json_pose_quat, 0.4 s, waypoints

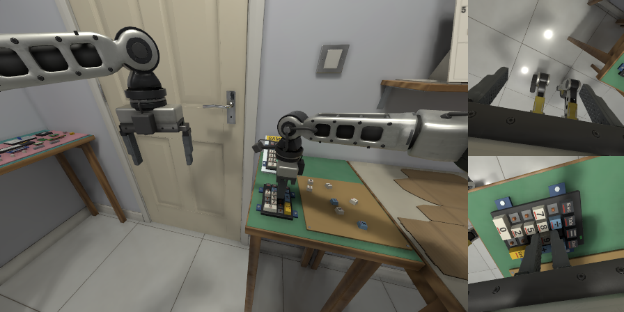R 496 -144 29, 0 0 -100, 97 -24 0, 15. L 447 164 172, 0 0 -100, 0 -100 0, 110. Base. Camera 131 0 354, 88 0 -48, 0 -100 0
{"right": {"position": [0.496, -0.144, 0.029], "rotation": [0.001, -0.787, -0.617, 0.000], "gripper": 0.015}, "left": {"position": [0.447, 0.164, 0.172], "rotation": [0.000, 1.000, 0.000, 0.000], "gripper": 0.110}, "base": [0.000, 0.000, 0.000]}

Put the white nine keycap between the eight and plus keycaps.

{"right": {"position": [0.496, -0.144, 0.027], "rotation": [0.001, -0.787, -0.617, -0.001], "gripper": 0.030}}
